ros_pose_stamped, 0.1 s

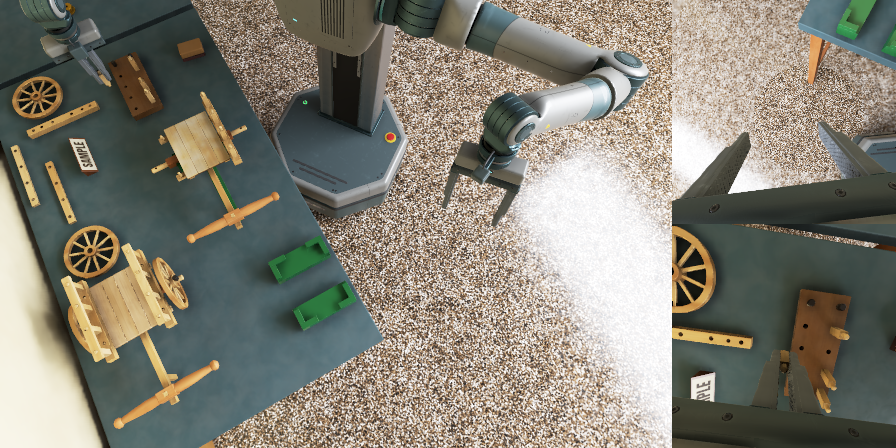R 435 -520 95, -1 1 -100, -81 59 1, 12. L 430 519 220, 28 11 -95, 1 -99 -11, 100. Base. Camera 853 395 1136, -28 -14 -95, -43 90 0
right_pose: {position: {x: 0.4353, y: -0.5202, z: 0.0948}, orientation: {x: 0.455, y: -0.891, z: -0.004, w: 0.001}}
right_gripper: {position: 0.0118}
left_pose: {position: {x: 0.4301, y: 0.5187, z: 0.2196}, orientation: {x: -0.989, y: 0.001, z: -0.140, w: 0.057}}
left_gripper: {position: 0.1000}
base: {forward: 0.0000, left: 0.0000, turn_left: 0.000}

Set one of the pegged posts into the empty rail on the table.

right_pose: {position: {x: 0.5044, y: -0.5687, z: 0.0917}, orientation: {x: 0.455, y: -0.890, z: 0.001, w: -0.001}}
right_gripper: {position: 0.0000}
left_pose: {position: {x: 0.4302, y: 0.5190, z: 0.2194}, orientation: {x: -0.989, y: 0.000, z: -0.140, w: 0.057}}
base: {forward: 0.0001, left: 0.0002, turn_left: 0.000}
